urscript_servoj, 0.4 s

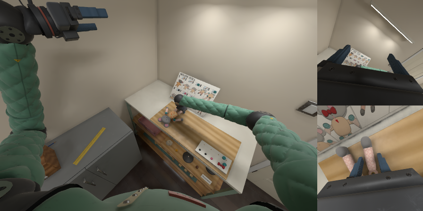R joints 60 32 -87 85 44 -82 -68, 843 -173 830, 24 -28 -93, -78 -62 -1, 41. L joints 41 47 4 143 -110 69 46, 580 248 1557, 76 -64 -7, -58 -73 37, 110. Torso joints 857. Base. Camera 145 9 1617, 69 5 -72, 7 -100 0
servoj([1.0463, 0.5509, -1.5101, 1.4833, 0.7660, -1.4350, -1.1924]) # right
rq_move(160) # right
servoj([0.7184, 0.8248, 0.0655, 2.4987, -1.9264, 1.1999, 0.8004]) # left
rq_move(0) # left
set_torso([0.857])
set_base([0.000, 0.000, 0.0000])

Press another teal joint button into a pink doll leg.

servoj([1.0693, 0.6279, -1.5260, 1.6297, 0.7323, -1.4757, -1.2063]) # right
rq_move(174) # right
servoj([0.7197, 0.8249, 0.0650, 2.4999, -1.9269, 1.2007, 0.8019]) # left
set_base([0.000, 0.000, -0.0002])
